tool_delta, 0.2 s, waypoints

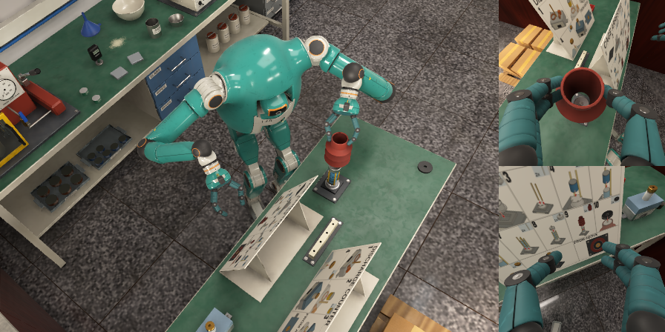R -167 1336 752, 41 65 -64, -84 -1 -54, 59, tips 0 -39 145, 12 38 147, -12 37 146. L 225 1220 945, -21 68 -70, -95 1 30, 52, tips 0 36 145, 12 -33 146, -12 -34 147. Base. Camera 1531, -7 82 57, 100 8 0

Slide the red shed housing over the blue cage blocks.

R500500500500500500501t500500500i500500500m500501500 L487503510500499500485t500483496i500514497m500514497 B500500500
